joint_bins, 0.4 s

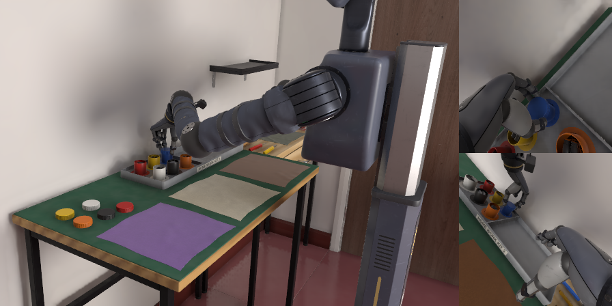R joints 70 84 -88 124 -133 28 -142, 496 -283 122, 27 12 -96, 87 41 29, 96, tips 15 -12 123, 21 106 124, 4 106 125, -13 107 122, -28 104 102. L joints 61 0 -59 61 30 -66 35, 671 -70 63, 0 -4 -100, -95 30 -1, 37, tips 15 -20 124, 23 -72 125, 5 -72 125, -10 -43 56, -22 -42 51. Torso joints 650. Base. Camera -226 1129 541, 45 -84 -31, -87 -49 5

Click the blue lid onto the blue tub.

128 128 128 128 128 128 128 255 128 128 128 128 128 128 128 128 128 128 128 128 128 128 128 127 127 128 126 127 130 128 59 127 129 128 128 128 128 129 128 128 128 128 128 128 128 128 128 128 128 128
